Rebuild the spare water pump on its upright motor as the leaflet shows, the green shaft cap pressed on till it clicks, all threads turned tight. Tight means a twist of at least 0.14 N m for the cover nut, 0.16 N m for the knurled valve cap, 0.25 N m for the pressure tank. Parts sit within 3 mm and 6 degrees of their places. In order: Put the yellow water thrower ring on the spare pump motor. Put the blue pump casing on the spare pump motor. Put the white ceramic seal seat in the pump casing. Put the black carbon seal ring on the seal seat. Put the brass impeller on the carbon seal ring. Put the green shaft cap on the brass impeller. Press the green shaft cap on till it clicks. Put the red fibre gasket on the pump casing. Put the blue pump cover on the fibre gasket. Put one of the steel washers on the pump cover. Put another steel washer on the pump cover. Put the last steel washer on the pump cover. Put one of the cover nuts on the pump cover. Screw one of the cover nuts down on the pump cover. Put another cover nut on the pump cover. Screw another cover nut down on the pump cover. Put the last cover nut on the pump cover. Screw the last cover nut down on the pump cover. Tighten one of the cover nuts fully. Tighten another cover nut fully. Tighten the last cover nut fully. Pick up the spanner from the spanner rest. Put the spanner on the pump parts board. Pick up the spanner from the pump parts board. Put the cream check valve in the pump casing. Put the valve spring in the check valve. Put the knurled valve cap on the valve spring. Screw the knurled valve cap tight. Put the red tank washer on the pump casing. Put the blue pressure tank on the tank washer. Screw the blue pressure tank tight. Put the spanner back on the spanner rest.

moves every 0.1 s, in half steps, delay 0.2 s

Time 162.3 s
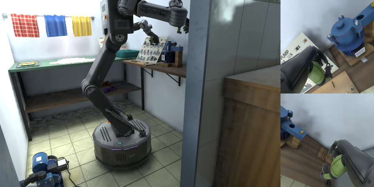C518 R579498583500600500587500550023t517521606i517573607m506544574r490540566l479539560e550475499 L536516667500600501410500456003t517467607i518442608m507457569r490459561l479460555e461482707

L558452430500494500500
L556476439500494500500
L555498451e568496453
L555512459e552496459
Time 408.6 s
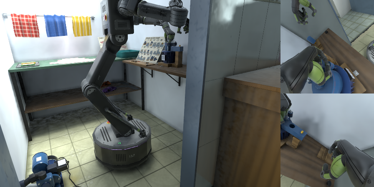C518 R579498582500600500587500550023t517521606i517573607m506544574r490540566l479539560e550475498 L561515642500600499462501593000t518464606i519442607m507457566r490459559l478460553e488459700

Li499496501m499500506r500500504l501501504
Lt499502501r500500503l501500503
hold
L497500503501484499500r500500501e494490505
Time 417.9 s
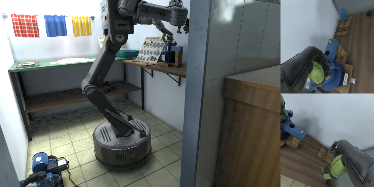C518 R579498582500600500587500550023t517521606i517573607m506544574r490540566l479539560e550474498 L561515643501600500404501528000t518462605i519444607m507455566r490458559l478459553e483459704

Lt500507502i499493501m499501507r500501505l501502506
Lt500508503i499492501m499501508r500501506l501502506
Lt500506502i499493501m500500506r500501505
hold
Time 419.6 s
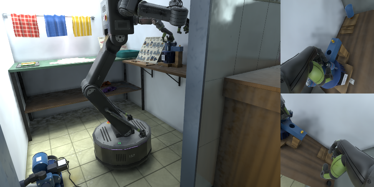C518 R579498582500600500587500550023t517521606i517573607m506544574r490540566l479539560e550474498 L561515642500600500401500516010t518471606i518435608m506456574r490460566l479461559e484459703

Li500505500
Lt501494497i501507496m500500499r500500499l500499499
Lt501486493i502514492m500500497r500500497l501499498
Lt502480489i504519488l501500497
L494502500500504500500m500500497r500500497l501500497
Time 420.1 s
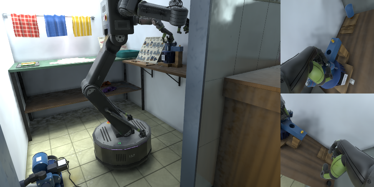C518 R579498582500600500587500550023t517521606i517573607m506544574r490540566l479539560e550474498 L561516643500600500401500516007t517469606i518438608m506456574r491460565l479461558e484459703

L494502500500528500500i503514492m500500497r500500497
L496502498501552501500t502485492m500500497l500500498
L496502498500564500500m500500497r499500497l500500498
L497502497499568501500i503513493m500500497r499500497l500500498
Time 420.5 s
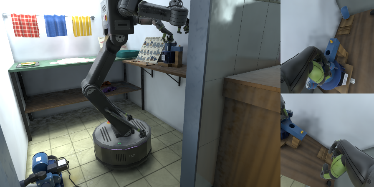C518 R579498582500600500587500550023t517521606i517573607m506544574r490540566l479539560e550474498 L561516643500600500406500534000t518462604i519444605m507456570r491460561l479461555e482459704

L497502497500568500500t501488493i502513493m500500497l500499498
L497502497500564500500t500489494i502512494m500500497r500499498l500499498
L496504496500542500500t501492497i502510495m500500497r500499498l500499498
Lt501497500i499506498m500500497r500499497l500499498
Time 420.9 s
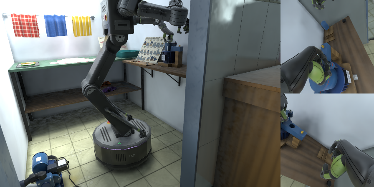C518 R579498582500600500587500550023t517521606i517573607m506544574r490540566l479539560e550474498 L562515643500600500431500573000t517460604i521443607m507456566r490460558l478460553e483460703

Lt501499500i498504499m500500497r500499498
Lt501501501i499500500m500499499r500498500l500499500
Lm500500503r500499503l501500502
Lm500500506r500500505l501501504
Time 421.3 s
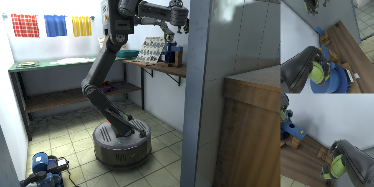C518 R579498582500600500587500550023t517521606i517573607m506544574r490540566l479539560e550474498 L562515643501600499437501577000t517462605i519444607m507456562r490459556l478459551e484461703

Lm500501506r500501505l502501504
Lt501498500i500502500m499500504l501501503
Lt501499500i500501500m499500503r499501502l501501502
Lt500502500i499497500m500500503r499501503l501501503
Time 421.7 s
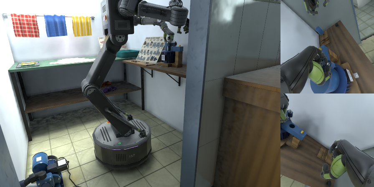C518 R579498582500600500587500550023t517521606i517573607m506544574r490540566l479539560e550474498 L561515643500600500437501577000t517464606i519443607m507456569r491459561l478460555e484461703

Lt500506501i499493500m500500504r500501504l501501503
Lt500507500i499493500m500500504l500500503
Li499495501
Li499497501l500500501
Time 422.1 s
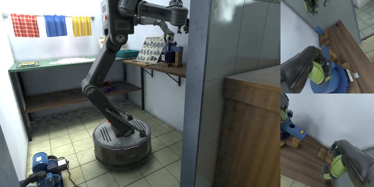C518 R579498582500600500587500550023t517521606i517573607m506544574r490540566l479539560e550474498 L561515643500600500437500577005t517468606i518438607m506456573r490460565l479461559e484461703

L496500498500480500500i499498501e497488503
L497496500500452500500
L499492501501434499500
L497494500501432499500
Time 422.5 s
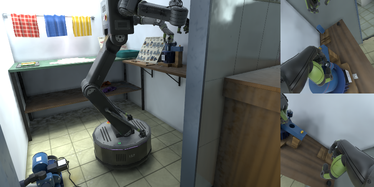C518 R580498582500600500587500550023t517521606i517573607m506544574r490540566l479539560e550474498 L561516642500600500425500566010t517471606i517435608m506456574r490460566l479461560e483458704

L497494500500450500500i500501500
L500496500500478500500
hold
hold
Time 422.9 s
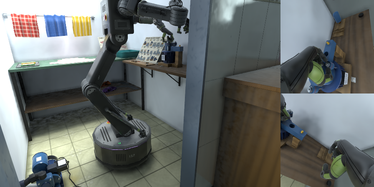C518 R579498582500600500587500550023t517521606i517573607m506544574r490540566l479539560e550474498 L561515642500600500407500537010t517471606i517435608m506456574r490460566l479461560e483456704

L497502500
L499506499t500495500i501505500
L499506499
Lt500498500i500503500
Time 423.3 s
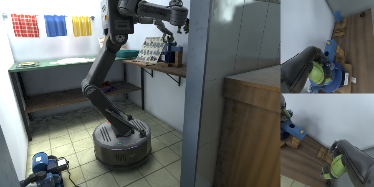C518 R579498582500600500587500550023t517521606i517573607m506544574r490540566l479539560e550474498 L561516642500600500407500537009t517471606i518436608m506456574r490460566l479461560e483457704

Lt501493497i501507496m500500498r500499499l500500499
Lt502485493i503514492m500500497r500500497l501500497
Lt503479489i504518488m500500497
L496502496500504500500m500500497r500500497l501499497
L495502494500528500500t502485492i502514492m500500497r500500497l501499497
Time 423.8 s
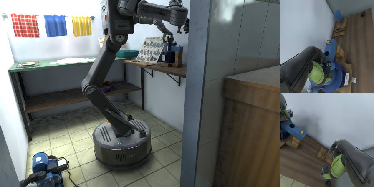C518 R580498583500600500587500550023t517521606i517573607m506544574r490540566l479539560e550474498 L562516643500600500407500536003t518466605i519440607m506456572r490460564l479461558e483457704

L497500494500552500500i502512494m500500497
L497500494499564501500t502486493m500500497r500500497l500500498
L497502494499568501500t503486493i503513493m500500497l500500498
L495502494500568500500t502487493m500500497r500499497l500500498
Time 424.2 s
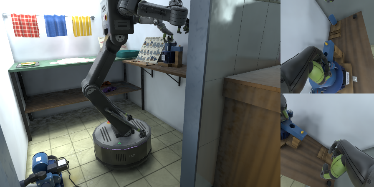C518 R579498583500600500587500550023t517521606i517573607m506544574r490540566l479539560e550474498 L561516643500600500418500558000t517462604i519445605m507456569r491460561l479460555e483457704

L495502494500564500500t502489494i502511494m500500497l500499498
L493502495500542500500t502491496i502509496m500500497r499499498l500499498
Lt501494497i501507497
Lt501496498i499505498m500499498r499499499l500499499
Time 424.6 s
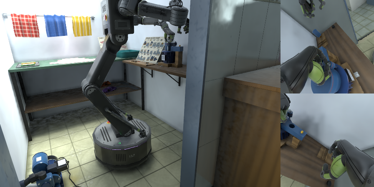C518 R580498582500600500587500550023t517521606i517573607m506544574r490540566l479539560e550474498 L562516643500600500452500588000t517462605i520445606m507456565r491459558l479460552e487461701

Lt501497499i499504499
Lt501499500i500502499r500498499
Lm500500501r500499500l501500501
L492504497t501498500i500503499
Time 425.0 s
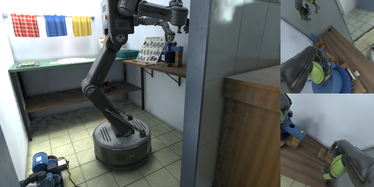C518 R579498582500600500587500550023t517521606i517573607m506544574r490540566l479539560e550474498 L562515643501600499455501589000t517462605i519445607m507455563r490458557l478459551e487462701

Lm500501502r500500502
Lt501499500i500502500m499501502l501500501
Lt501500500m499501503r500501502l501501502
Li500501499m499500503r500501503l501501503
Li500501500m500500504
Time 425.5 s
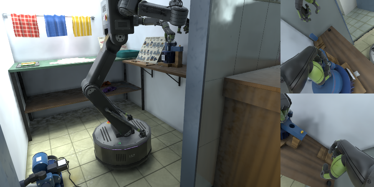C518 R580498582500600500587500550023t517521606i517573607m506544574r490540566l479539560e550474498 L562515642501600499455501589000t517462605i519445608m507456565r490458558l478459553e487462701

Lt500500501m500500504r500501503l501501502
Ll501501502
Lm500500503r500501502
Lr500500502l500500502
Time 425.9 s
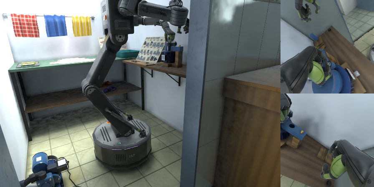C518 R579498582500600500587500550023t517521606i517573607m506544574r490540566l479539560e550474498 L562515642500600499455501589000t517463606i519445608m507457570r491459562l479461556e487461701

Lt501500500i500499500
Lt501503500i500496500m499500502r499500502l500500502
Lt501506501i499492500m499500502r499500502
Lt501506500i499492500
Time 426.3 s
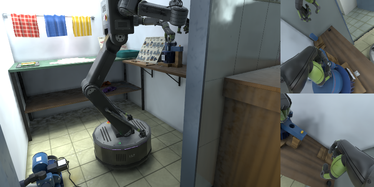C518 R580498582500600500587500550023t517521606i517573607m506544574r490540566l479539560e550474498 L562515643500600499455501589000t517464606i519444608m507457572r490460564l478461558e487461701

Lt500505501i499493501m500500501
Lt500504501i499496501
Lt500502501
hold
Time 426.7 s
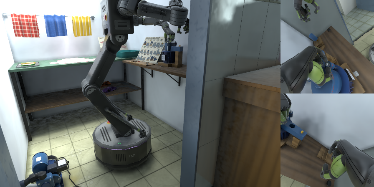C518 R579498582500600500587500550023t517521606i517573607m506544574r490540566l479539560e550474498 L561515642500600500455500589009t517470606i518435608m506457574r490460566l478461559e487462701

L499500501500482500500i500501500e498478504
L499498501500454500500
L497496503500436500500
L493494501500430500500
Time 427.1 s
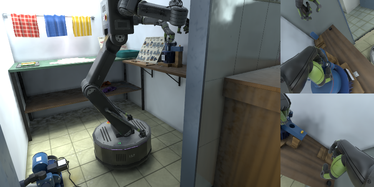C518 R580498582500600500587500550023t517521606i517573607m506544574r490540566l479539560e550474498 L562515642500600500442500581009t517470606i518435608m506457574r490460566l478461559e485457702

Re500500500 L494494500500428500500e490492507
L496496498500428500500t500499500e497530500
L497500500501420499500e505560493
L497498503501406499500
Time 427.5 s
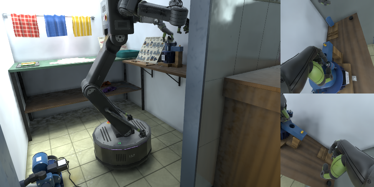C518 R579498582500600500587500550023t517521606i517573607m506544574r490540566l479539560e550474498 L561515642499600500409499542010t517471607i518436608m506457574r490460566l478461559e483457704

L497498503501396499500
L497498500501392499500
L496498498501410499500
L496498498501452499500
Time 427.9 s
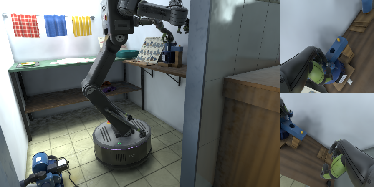C518 R579498582500600500587500550023t517521606i517573607m506544574r490540566l479539560e550474498 L560515643500600499404499471009t518470607i518436608m506457574r490460566l478461559e490464698

hold
hold
hold
hold
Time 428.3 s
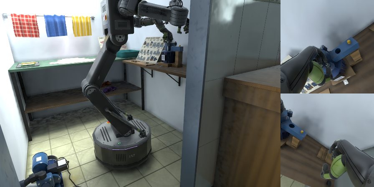C518 R580498582500600500587500550023t517521606i517573607m506544574r490540566l479539560e550474498 L560515642500600500413500451009t518470607i518436608m506457574r490460566l478461559e494466694

hold
hold
hold
L499502499
L497506497t500496500i501505500
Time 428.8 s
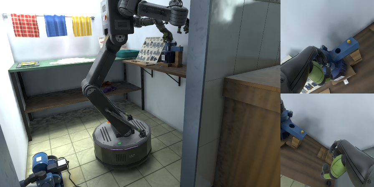C518 R580498582500600500587500550023t517521606i517573607m506544574r490540566l479539560e550474498 L560515642500600500413500451009t518470607i518436608m506457574r490460566l478461559e494466694

hold
Lt500496500i500502500
Li499499500
L497504500
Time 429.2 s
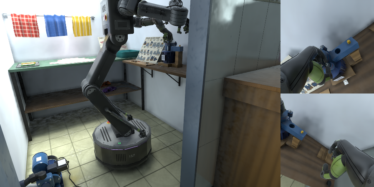C518 R579498582500600500587500550023t517521606i517573607m506544574r490540566l479539560e550474498 L560515642500600500413500451003t517467607i519440607m506457574r490460566l478461559e494466694

Lt501497497i501507497m500500499r500500499
L497504500501502501500t501496497i502509497m500500497r500500497l501500498
L497502500501518501500t501498498i501506498
L496502498499534501500t500498499i500504499m500500497r500500497l501500497
L496500498499542501500t500497500i500503500m500500498r500499498l500499498
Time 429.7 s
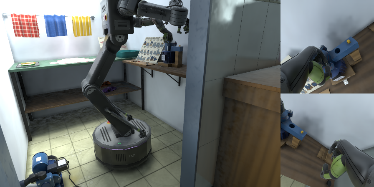C518 R580498582500600500587500550023t517521606i517573607m506544574r490540566l479539560e550474498 L560516642500600501412500453000t518464604i519444605m506457572r490460564l479461558e493466695

L497500500500540500500i501504500m500500498
L497502500500526500500t500495499i501505499r500499499l500499499
Lt500494498i501507498m500500498r500500499
Lt500493498i501507497m500500498r500500498l501500499
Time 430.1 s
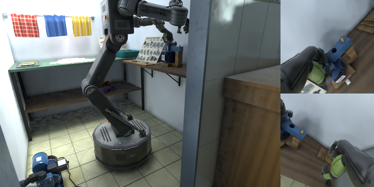C518 R579498582500600500587500550023t517521606i517573607m506544574r490540566l479539560e550474498 L560515642500600500402500478000t519464605i519445606m507456570r490459562l478460556e489465699

Lt500493497i501508496m500500497r500499498l501500498
Lm500500497r500499497
Lm500500497l500499498
Lm500500497r500499497l500499498
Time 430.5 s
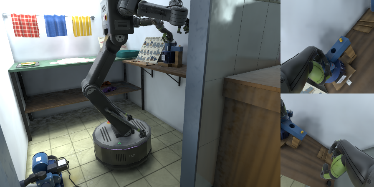C518 R579498582500600500587500550023t517521606i517573607m506544574r490540566l479539560e550474498 L561515642500600500402500480000t518463605i519445607m507456567r490458560l478460554e488465699

Lm500499498
Ll500499498
L496502498499514501500t500495498i501506497m500499499
L496502498499532501500t500496499i501505498
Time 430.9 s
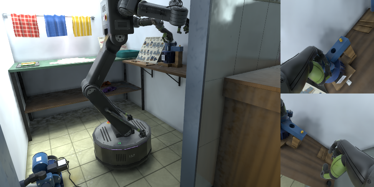C518 R579498582500600500587500550023t517521606i517573607m506544574r490540566l479539560e550474498 L561515642501600500402501480000t518463605i519445607m507456564r490457557l478459552e488465699

L496502498501530501500t500497499i501504498e485490513
L496502498501516501500t500498500i501504499
Lt500499500i501503499m500500501l501501501
Li500503499r499500501
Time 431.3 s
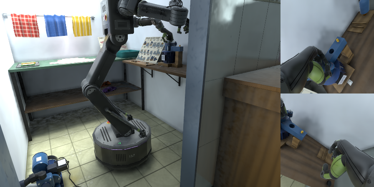C518 R579498582500600500587500550023t517521606i517573607m506544574r490540566l479539560e550474498 L561515642501600500400501497000t518463605i519445607m507455563r490457556l477458551e486464701

Lm500501502l501501502
Lm500501502r500501502
Lm499501502
Ll501500501
Lm500500501r500500501
Lm500500501
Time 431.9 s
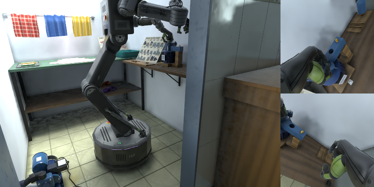C518 R579498582500600500587500550023t517521606i517573607m506544574r490540566l479539560e550474498 L560515643501600500400501498000t519463605i519444608m507456566r490458559l478459554e485464701

L496504496t499499500i500501499l501500501
Lt499502501i500497500m499500504r500501503l501501503
Lt499506502i499493500m499500506r500501505l501501504
Lt499506501i499492500m500500506r500501506l501501504
Lm500500505l501501503
hold
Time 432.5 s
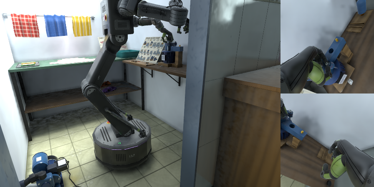C518 R579498582500600500587500550023t517521606i517573607m506544574r490540566l479539560e550474498 L560515643500600500400500498007t518469607i518438607m506457572r491460565l479461558e485464702

Li499498502l500500501
hold
hold
L499494501500484500500
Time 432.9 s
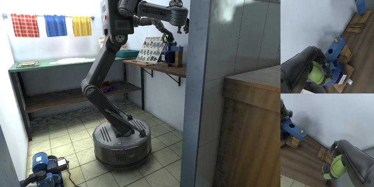C518 R580498582500600500587500550023t517521606i517573607m506544574r490540566l479539560e550474498 L560516642500600500400500498010t517470607i517435608m506456574r490460566l479461559e486464701

L499490501500472500500
L499490501500478500500i500501499
hold
L499496501501498499500
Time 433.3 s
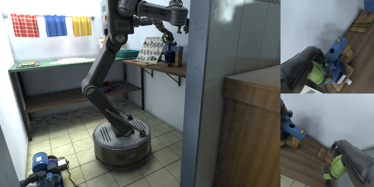C518 R579498582500600500587500550023t517521606i517573607m506544574r490540566l479539560e550474498 L560515642499600500401499485010t517470607i517435608m506456574r490460566l479461559e488464700

hold
hold
L497502500
L499506499t500495500i500505500
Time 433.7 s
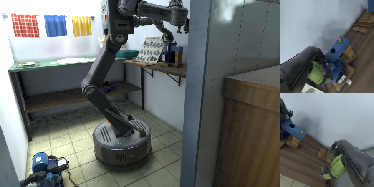C518 R579498582500600500587500550023t517521606i517573607m506544574r490540566l479539560e550474498 L560515642500600500401500484009t517470607i518435608m506456574r490460566l479461559e488464700

L499506499
Lt500497500i500499500
Lt501493496i501506497m500500498r500500499l500500499
Lt502485492i502513493m500500497r500500497l501500497
Lt503480488i504518490m500500497
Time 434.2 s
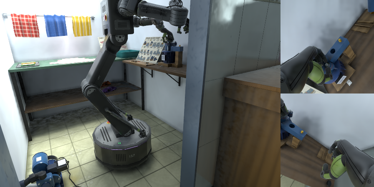C518 R579498582500600500587500550023t517521606i517573607m506544574r490540566l479539560e550474498 L561515642500600500401500484007t517469608i518437607m506456575r490460566l478461559e488465699

L497502500500504500500t502484491i503514492m500500497r500500497
L497500500500520500500t502486493i503512494m500500497r500500497l501500498
L497500500500536500500m500500497l500500498
L497500500500546500500t501486492i503514493m500500497r499500497l500500498
